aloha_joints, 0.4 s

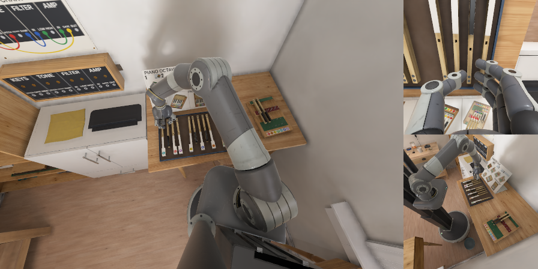R joints -38 63 25 80 -42 49 -54, 433 527 62, -2 4 -100, -39 92 5, 15, tips 0 -20 176, 30 18 178, 0 18 178, -30 19 178. Torso joints 910. Base. Camera 0 172 918, 42 11 -90, 25 -97 0
[-0.659, 1.103, 0.430, 1.392, -0.740, 0.853, -0.945, 0.10, 0.000, -0.020, 0.176, 0.030, 0.018, 0.178, 0.000, 0.018, 0.178, -0.030, 0.019, 0.178, 0.910, 0.000, 0.000, 0.000]

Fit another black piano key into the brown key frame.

[-0.661, 1.121, 0.425, 1.385, -0.742, 0.839, -0.940, 0.10, 0.000, -0.021, 0.176, 0.030, 0.018, 0.178, 0.000, 0.018, 0.178, -0.030, 0.018, 0.178, 0.910, 0.000, 0.000, -0.001]
